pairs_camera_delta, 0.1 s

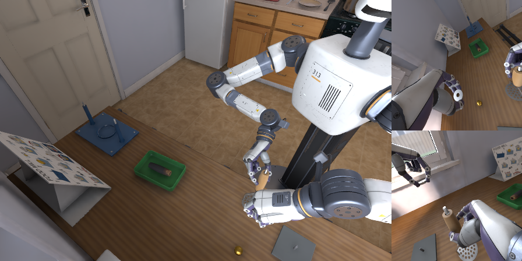R 229 172 768, 23 97 -8, -96 21 -21, 16, tips 14 25 124, 15 68 125, 6 45 63, -10 42 56, -22 42 51. L 177 220 579, 0 68 73, 97 19 -18, 23, tips 15 -28 125, 23 -66 125, 7 -66 125, -10 -43 56, -22 -42 51. Base. Camera 854, 0 -69 -73

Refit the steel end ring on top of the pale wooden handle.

R: position x=+0 y=+0 z=+0 grip=+5 thumb thumb_x=+0 thumb_y=-4 thumb_z=+0 index index_x=+0 index_y=+4 index_z=+0 ring ring_x=+0 ring_y=+0 ring_z=+0 little little_x=+0 little_y=+0 little_z=+0 | L: position x=+0 y=+0 z=+0 grip=-15 thumb thumb_x=+0 thumb_y=-10 thumb_z=-2 index index_x=-1 index_y=+5 index_z=-1 middle middle_x=+0 middle_y=+5 middle_z=-2 ring ring_x=+0 ring_y=+0 ring_z=+0 little little_x=+0 little_y=+0 little_z=+0
